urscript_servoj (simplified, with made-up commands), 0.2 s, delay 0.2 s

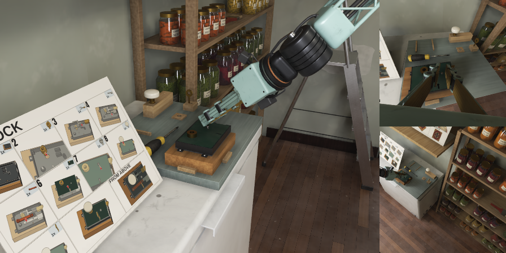R joints -41 47 86 -72 39 -65, 938 515 120, 72 -18 -67, -29 -96 -6, 19. Torso joints 49. Camera 592 1430 559, 37 -82 -43, -91 -41 0
servoj([-0.7123, 0.8187, 1.5079, -1.2567, 0.6861, -1.1332])
rq_move(227)
set_torso([0.049])

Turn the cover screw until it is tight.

servoj([-0.6957, 0.8577, 1.2551, -0.7763, 0.9095, -1.6252])
